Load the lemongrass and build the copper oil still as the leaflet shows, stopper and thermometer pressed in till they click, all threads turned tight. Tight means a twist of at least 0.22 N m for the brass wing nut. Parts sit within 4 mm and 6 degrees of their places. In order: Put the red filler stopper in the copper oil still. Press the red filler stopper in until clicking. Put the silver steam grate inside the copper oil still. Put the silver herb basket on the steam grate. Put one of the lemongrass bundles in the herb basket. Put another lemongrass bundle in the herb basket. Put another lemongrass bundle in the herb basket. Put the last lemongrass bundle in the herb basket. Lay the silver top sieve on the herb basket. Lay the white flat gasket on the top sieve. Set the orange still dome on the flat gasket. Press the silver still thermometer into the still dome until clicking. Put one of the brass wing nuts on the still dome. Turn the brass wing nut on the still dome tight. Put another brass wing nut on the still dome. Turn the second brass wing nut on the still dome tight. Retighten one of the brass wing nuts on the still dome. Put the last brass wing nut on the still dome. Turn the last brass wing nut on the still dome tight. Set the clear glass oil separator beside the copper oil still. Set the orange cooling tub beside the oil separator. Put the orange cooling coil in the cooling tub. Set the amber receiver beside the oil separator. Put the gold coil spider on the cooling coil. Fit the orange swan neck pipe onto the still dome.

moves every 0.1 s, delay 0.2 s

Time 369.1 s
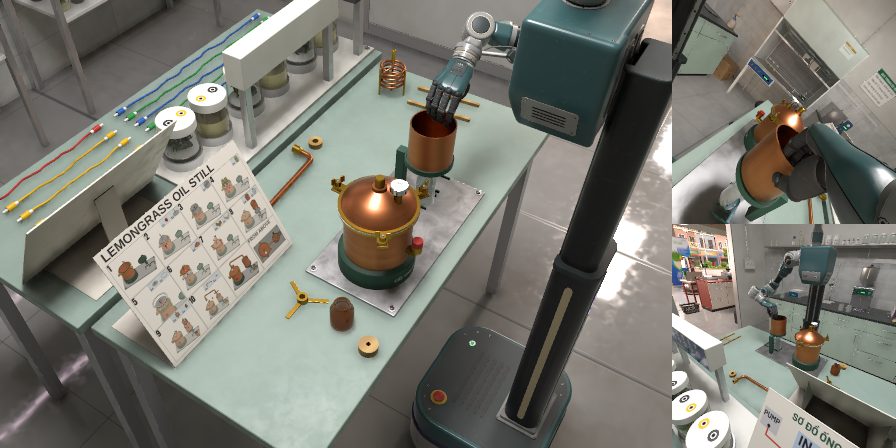C547 R562752572477594475458468415006t516534624i521557625m504554623r487555622l473565609e658720589

Rr501504499l500499500
Rm500502501l500498500
Rt499499500r500501500
hold
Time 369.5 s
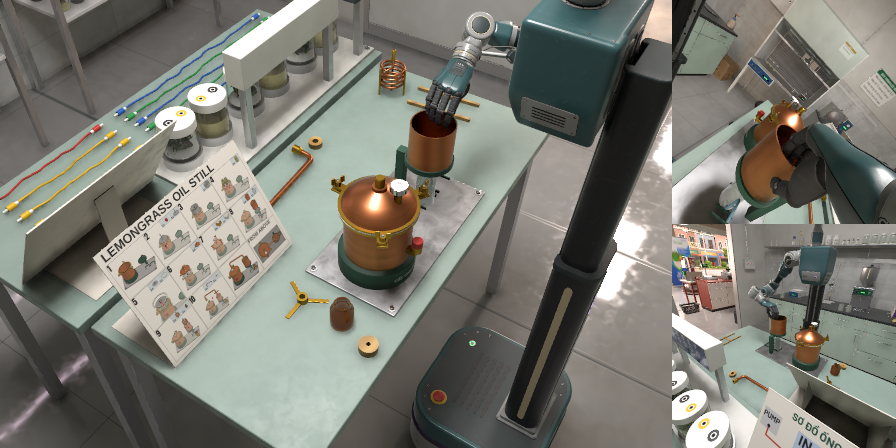C547 R562752572477594475458467415024t516527624i521566625m504566625r487567621l472570610e658720589

hold
R500491498
R500483498
R500481498
R500484499
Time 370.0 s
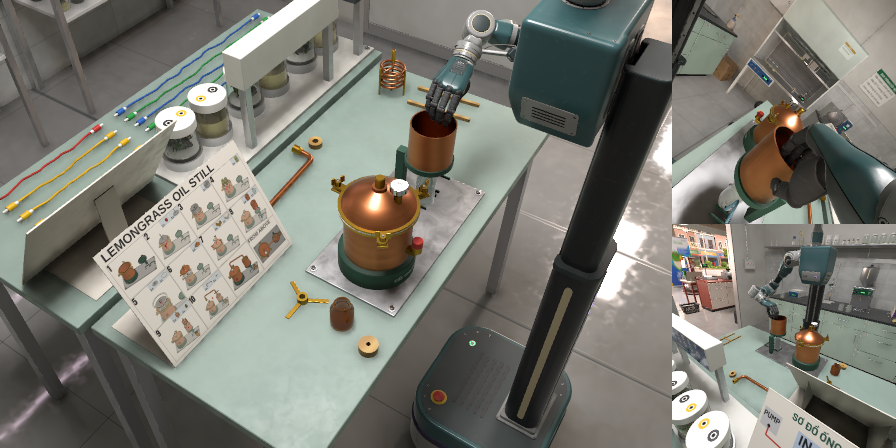C547 R562749572477594475458467415025t515527624i521566625m504566625r487567621l472569610e658720590

R500490499
hold
hold
hold
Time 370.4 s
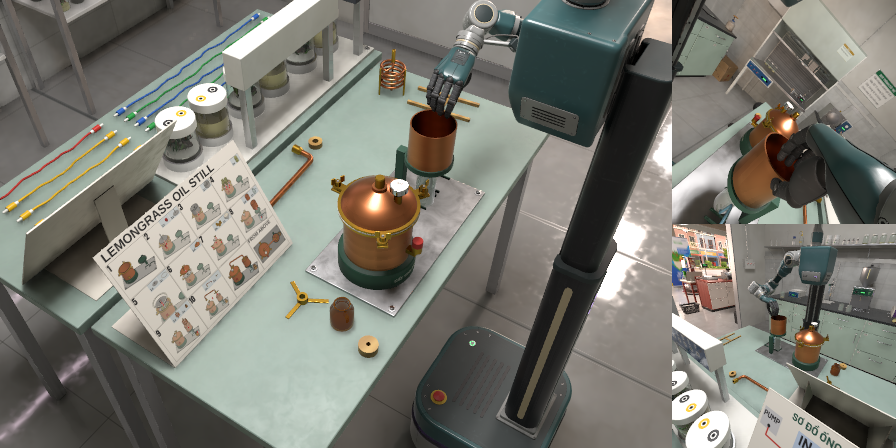C547 R562744572477594475458467415025t515527624i521566625m504566625r487567621l472569610e658718592

Rt500499501i500502501m500501500
Rt500491502i501512503m500507501r500495498l500499499
Rt500478502i501523502m501519502r501480485l503487495
Rt500468499i502532498m502530501r502474467l506475480
Rt500471497m502530499r503481453l506473463
Ri501515497m501521498l502485462
Rl501497476
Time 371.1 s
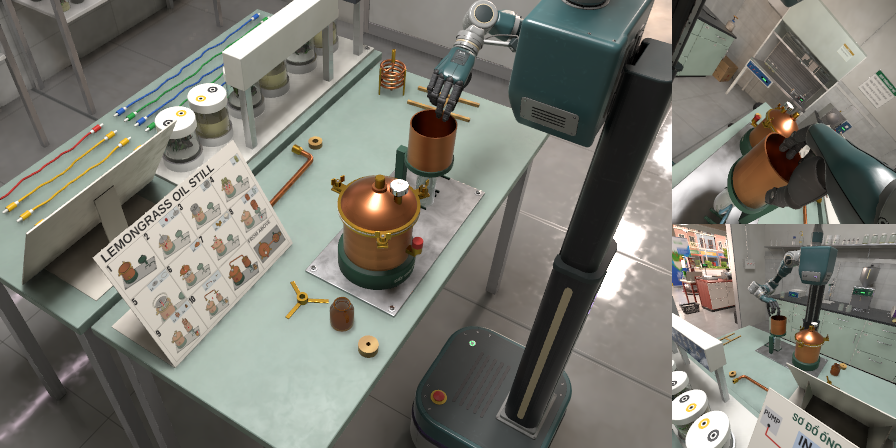C547 R562744572477594475458467415068t515505627i522590627m505586628r489547604l477554602e658718592

Rr500500497l501500490
Rr500501496l501500495
R500500499500501500500t500506501i500499500m500498499l500500496
R498497509500505499500t500512502i500493501m500493500
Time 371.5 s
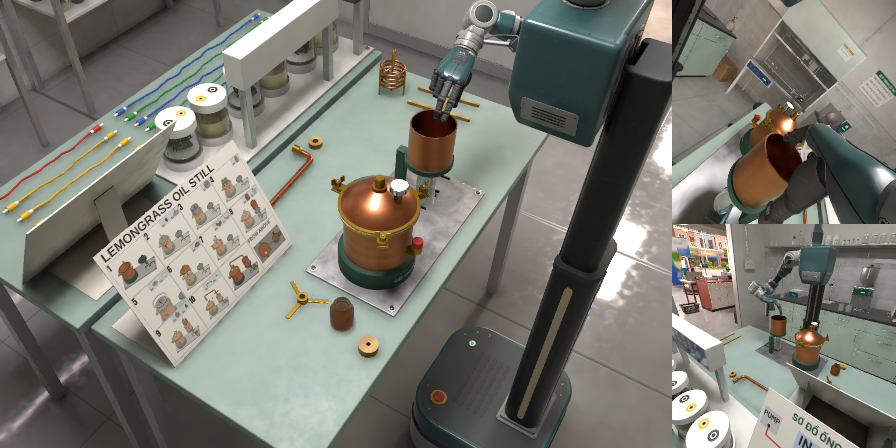C547 R562744572477594475458467415096t515488623i524606624m506606626r490539570l479539563e658718592

R495493522500510498500t500515501i500489501m500488500
R492490535501514497500t500512500i500487500m500488500e499495506
R491489542501517496500t500510500i500489500m500488500
R490490544500518495500t500511500i500489500m500488500
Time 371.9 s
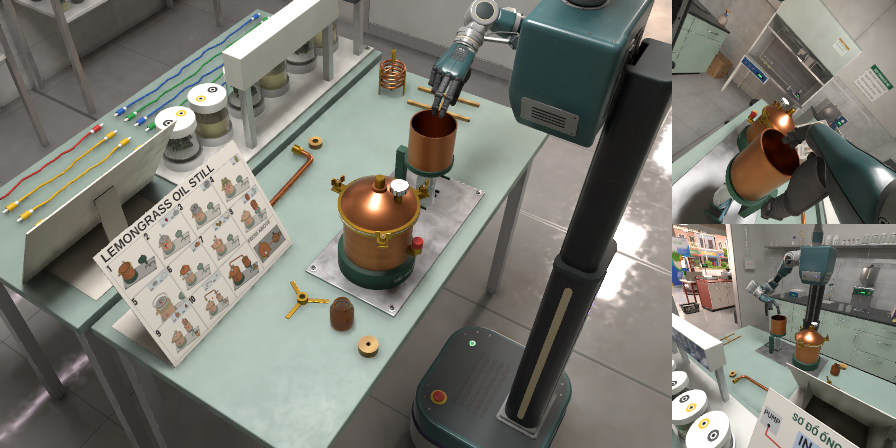C547 R561743577477594477452468419084t515499625i523598626m506599625r490540566l478539560e659718593

R490491544500518495500t500514500i500488500m500488500
R490492545501518496500t500513500i500488500m500488500
R490493545501519496500t500510500i500488500m500488500
R490495545500519496500t500507500i500489500m500488500
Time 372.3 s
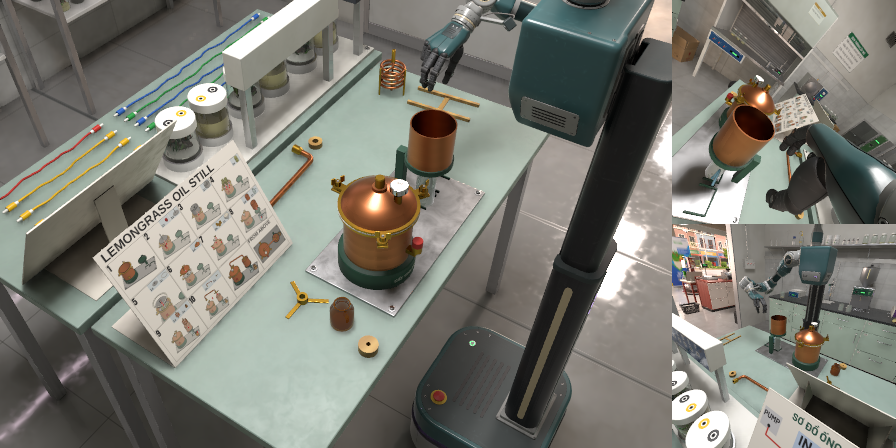C547 R557738599478596483428472436049t515516625i523580625m506581625r490540566l478539560e656714598

R490496545501518496500t501502499i500498499m500498499r500500499
R490497545501518496500t500499500i500499500m500499500
R489498545501519496500t500501500i500499500m500499500
R490499545501519496500t500507499i500495500m500495500r500500499l500500499
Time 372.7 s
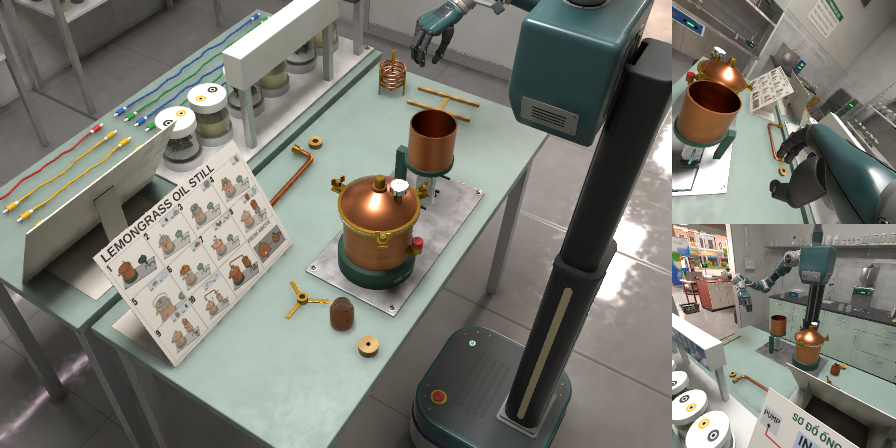C547 R553737619480597489412477458031t515524624i523570625m506571625r490540566l478539560e653712603

R490499545501518496500t500501500i500499500m500499500r500500501l501500500
R490501545501518496500t500502500i500499500m500499500r500500501
R490503544501519496500t500498500
R490508542501519496500
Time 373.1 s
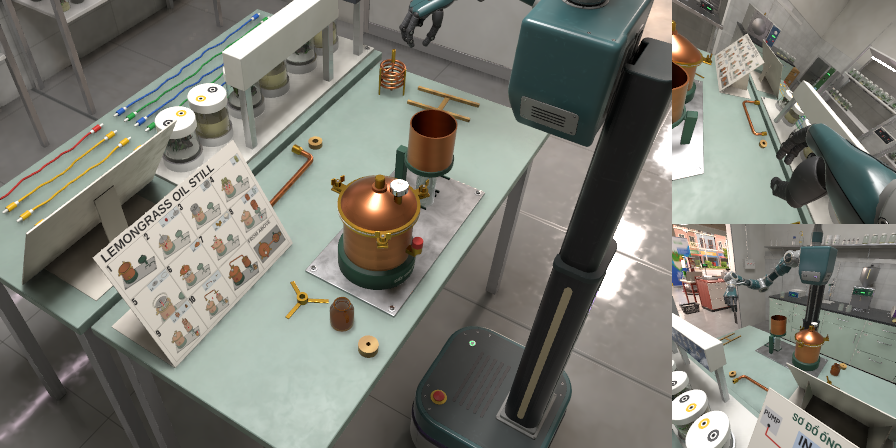C547 R549736639484598494403483483026t515527624i523568625m506569625r490540566l479539559e646710608

R491511540501518496500t500499500
R491516538501518496500
R491520537501519496500
R491525535501519495500
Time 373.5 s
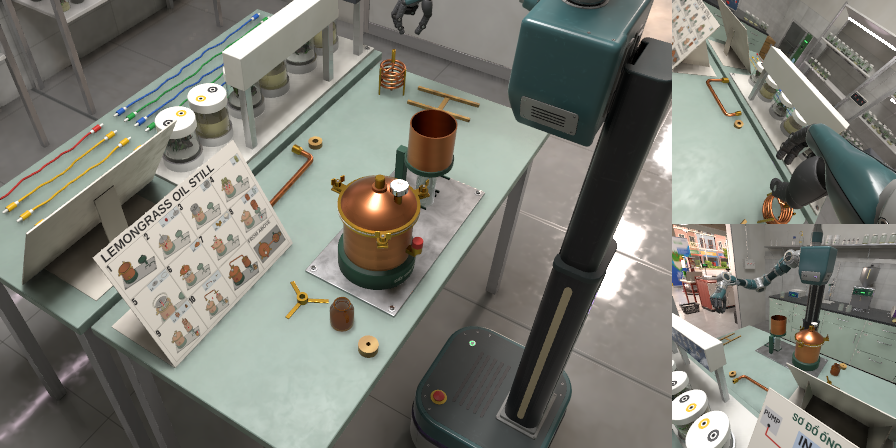C547 R546740656488599497401488507027t515526624i523567625m506568625r490540566l479539560e640709610

R492529534501518495500
R492531533501518496500
R492533532501518496500
R493533527501516496500
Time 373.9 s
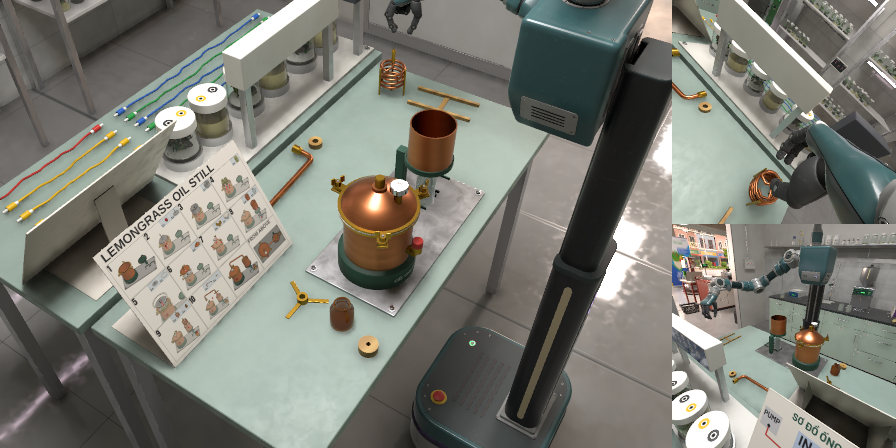C547 R542752674495600499407496537027t515526624i523567625m506568625r490540566l479539560e626710612

R494531522502514497500
R496525513502509498500
R498519505
R500511500
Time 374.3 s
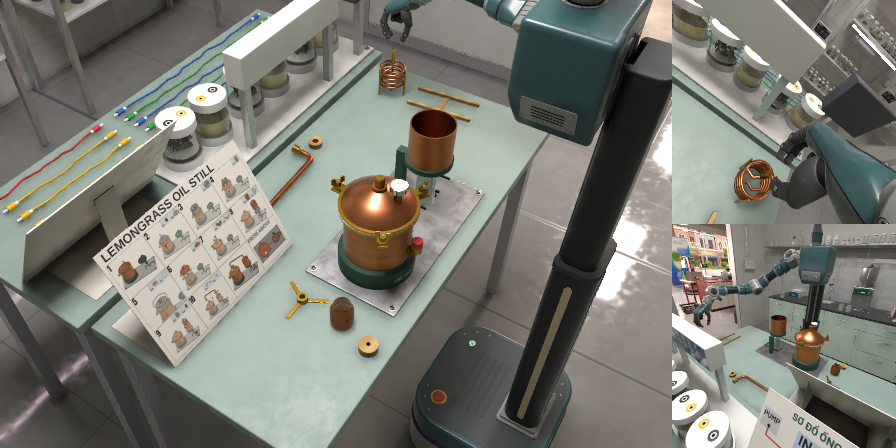C547 R540764686500600500416500555027t515526624i523567625m506568625r490540566l479539560e616710612

hold
R500500497
hold
hold
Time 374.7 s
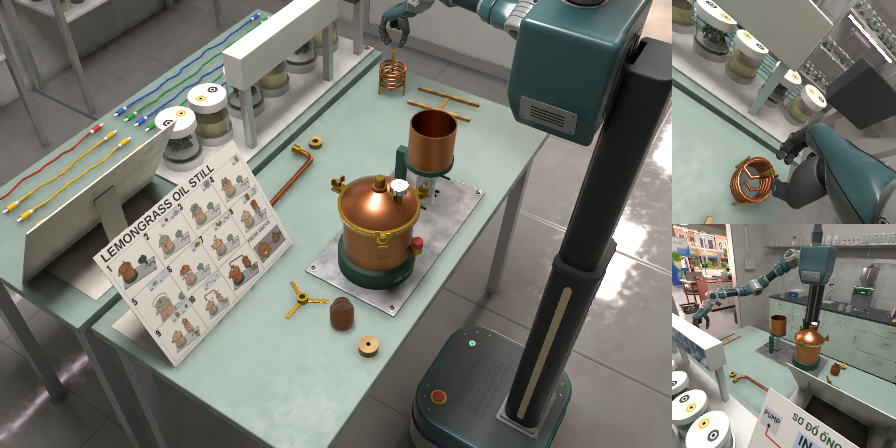C547 R540769687500600501418500557027t515526624i523567625m506568625r490540566l479539560e612711611

hold
R501499498500501500500
R501500498
R501507497500500500500
R500516496
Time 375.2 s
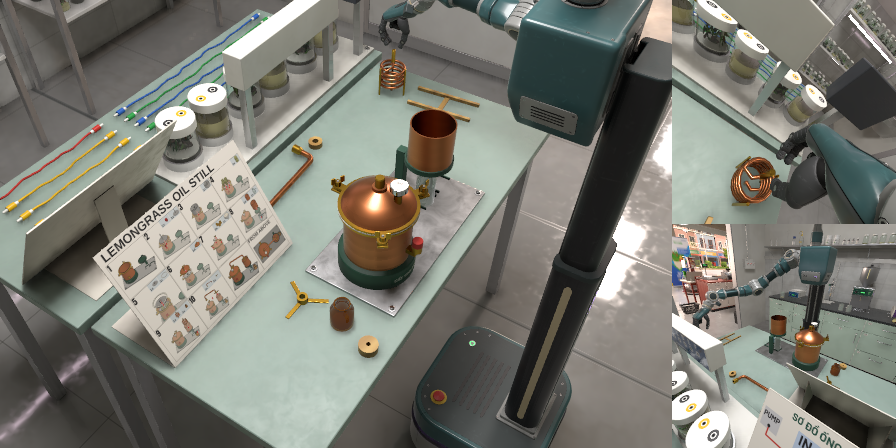C547 R539769687500600501418500558027t515526624i523567625m506568625r490540566l479539560e612711611

R500518496499500500500
R500514497
R500508497
hold
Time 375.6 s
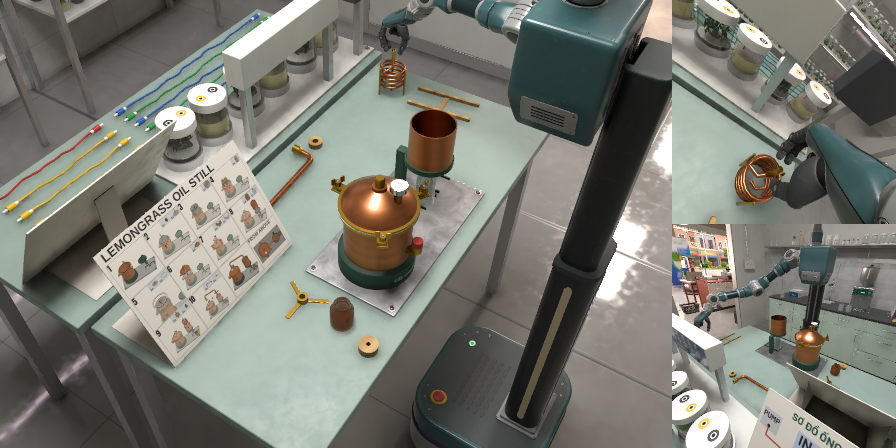C547 R539775687501600500418501558027t515526624i523567625m506568625r490540566l479539560e610711610

hold
hold
hold
hold
R501497499
